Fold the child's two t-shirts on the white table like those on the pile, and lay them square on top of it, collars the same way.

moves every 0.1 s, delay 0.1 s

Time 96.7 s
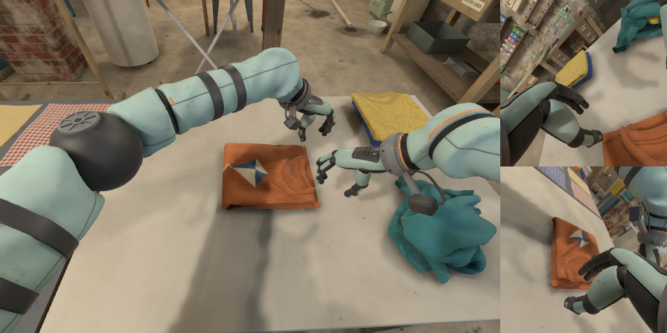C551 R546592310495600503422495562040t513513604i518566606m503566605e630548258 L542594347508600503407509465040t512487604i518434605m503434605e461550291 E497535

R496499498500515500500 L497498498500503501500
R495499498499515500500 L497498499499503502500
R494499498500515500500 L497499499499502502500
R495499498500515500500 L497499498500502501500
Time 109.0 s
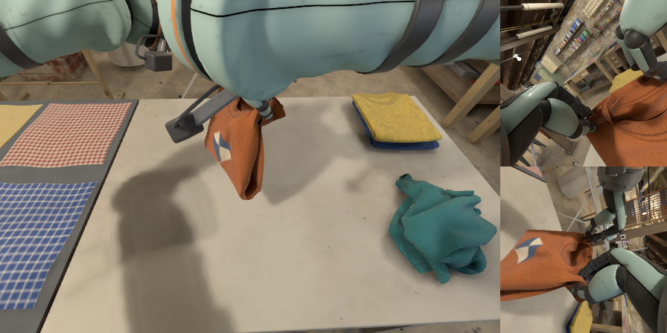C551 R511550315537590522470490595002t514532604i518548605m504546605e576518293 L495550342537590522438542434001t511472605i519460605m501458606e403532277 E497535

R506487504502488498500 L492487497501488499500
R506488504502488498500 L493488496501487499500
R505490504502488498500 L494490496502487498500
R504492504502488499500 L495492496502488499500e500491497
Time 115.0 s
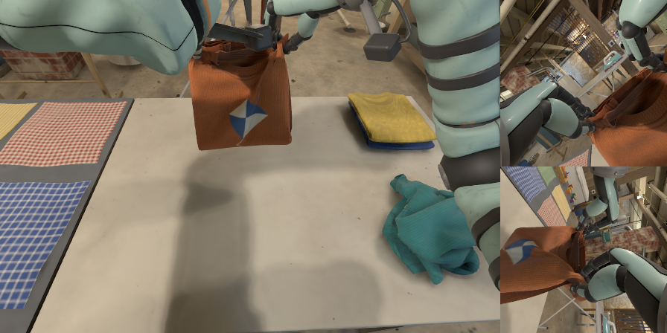C551 R517539337498587550407480530001t516534604i518549605m504546605e585560295 L485539335498587550522549416000t510471605i519460605m501458606e419509277 E497535

R504499499500500501500 B501455500
B500448500
B500443500
B501438500
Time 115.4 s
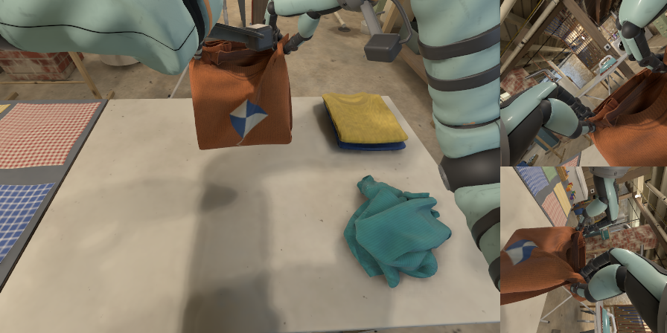C551 R517539337497587550407480530001t516534604i518549605m504546605e584560295 L485539334498587550522549416000t510471605i519460605m501458606e418509276 E497535

R502498499 B501435501
B501433501
B501432500
B501433500
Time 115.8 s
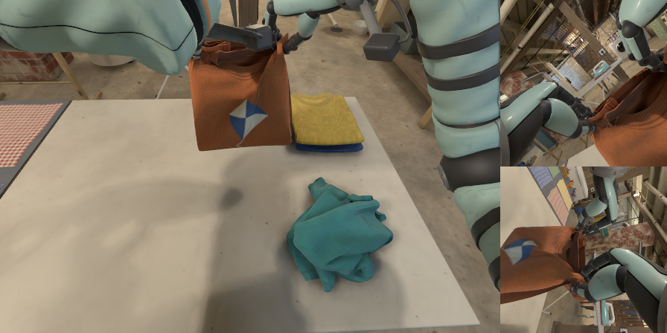C551 R517539337497587550407480530001t516534604i518549605m504546605e584560295 L484539334497587550522549416000t510471605i519460605m501458606e417509276 E497535

B501435500
B501438500
B501443500
B501449500
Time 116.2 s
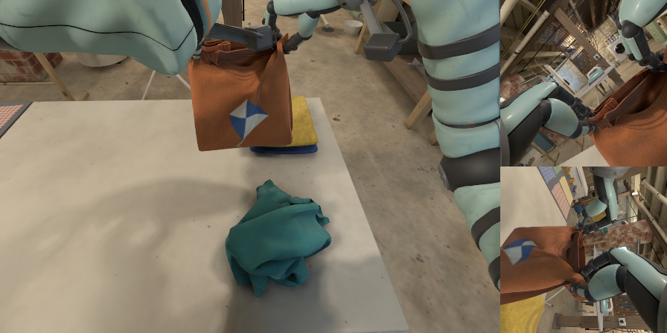C551 R517539337497587550407479530001t516534604i518549605m504546605e583560295 L484539334497587550521549416000t510471605i519460605m501458606e417509276 E497535

B500456500
B500464500
B500472500
B501481500
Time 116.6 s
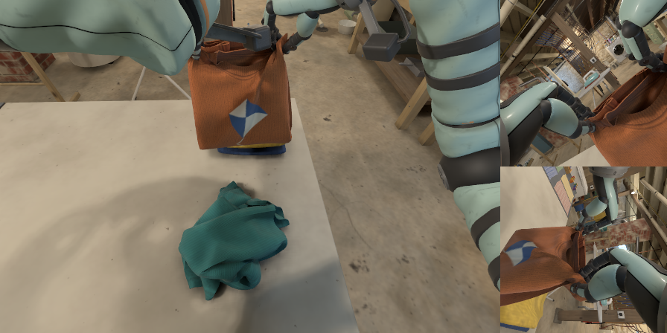C551 R516539337497587550407479530001t516534604i518549605m504546605e582560295 L484539334497587550521549416000t510471605i519460605m501458606e416509276 E497535

B500491500
hold
hold
hold
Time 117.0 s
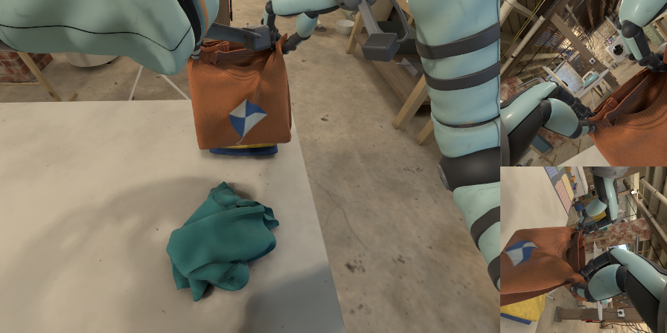C551 R516539337497587550407480530001t516534604i518549605m504546605e583560295 L484539334498587550522549416000t510471605i519460605m501458606e417509276 E497535

hold
hold
hold
hold
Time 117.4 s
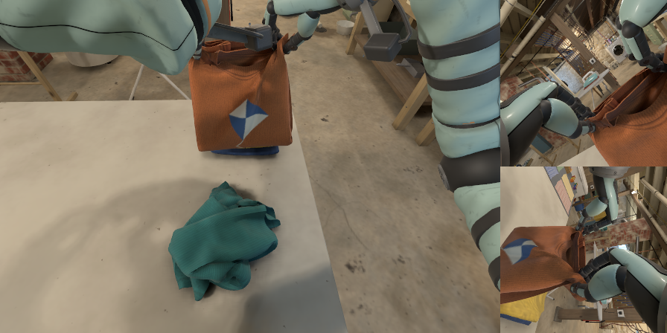C551 R517539337497587550407480530001t516534604i518549605m504546605e583560295 L484539334497587550522549416000t510471605i519460605m501458606e417509276 E497535

hold
hold
hold
hold
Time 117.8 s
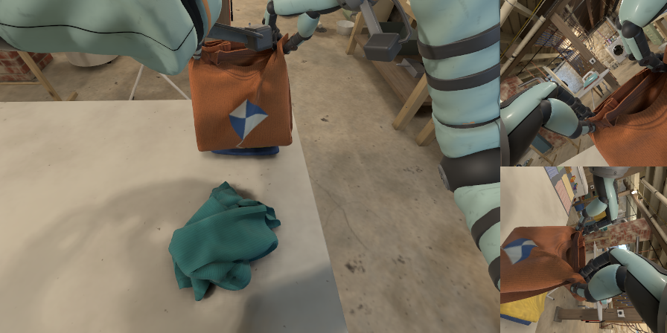C551 R517539337497587550407480530001t516534604i518549605m504546605e584560295 L485539334497587550522549416000t510471605i519460605m501458606e417509276 E497535

hold
hold
hold
hold
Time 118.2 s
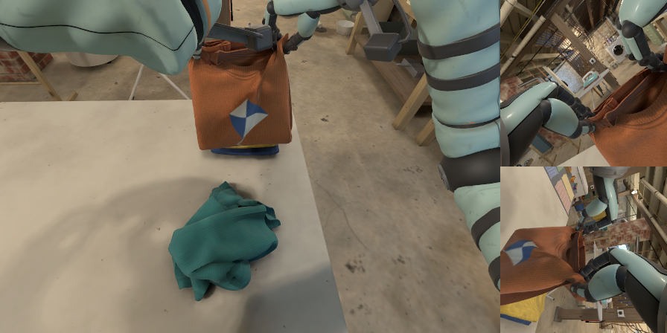C551 R517539337497587550407480530001t516534604i518549605m504546605e583560295 L485539334497587550522549416000t510471605i519460605m501458606e417509276 E497535

hold
hold
hold
hold
